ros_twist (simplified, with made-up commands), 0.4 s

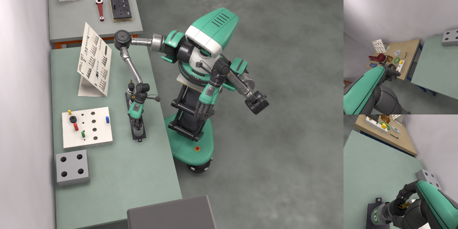R 471 -188 152, 0 0 -100, 99 12 0, 35, tips 14 21 124, 24 71 125, 6 71 126, -10 43 56, -22 42 51. L 438 153 539, 0 0 -100, -100 0 0, 96, tips 15 12 123, 21 -106 124, 4 -106 125, -13 -107 122, -28 -104 102. Base. Camera 1299 337 1834, -49 -19 -85, -47 88 8

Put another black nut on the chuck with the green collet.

right_twist: {linear: {x: 0.001, y: -0.001, z: -0.020}, angular: {x: 0.00, y: 0.00, z: 0.00}}
right_gripper: {position: 0.020}
right_thumb: {thumb_x: 0.000, thumb_y: 0.000, thumb_z: 0.000}
right_index: {index_x: 0.000, index_y: 0.000, index_z: 0.000}
right_middle: {middle_x: 0.000, middle_y: 0.000, middle_z: 0.000}
right_ring: {ring_x: 0.000, ring_y: 0.000, ring_z: 0.000}
right_little: {little_x: 0.000, little_y: 0.000, little_z: 0.000}
left_twist: {linear: {x: 0.000, y: 0.000, z: 0.000}, angular: {x: 0.00, y: 0.00, z: 0.00}}
left_gripper: {position: 0.096}
left_thumb: {thumb_x: 0.000, thumb_y: 0.000, thumb_z: 0.000}
left_index: {index_x: 0.000, index_y: 0.000, index_z: 0.000}
left_middle: {middle_x: 0.000, middle_y: 0.000, middle_z: 0.000}
left_ring: {ring_x: 0.000, ring_y: 0.000, ring_z: 0.000}
left_little: {little_x: 0.000, little_y: 0.000, little_z: 0.000}
cmd_vel: {linear: {x: 0.000, y: 0.000}, angular: {z: 0.000}}
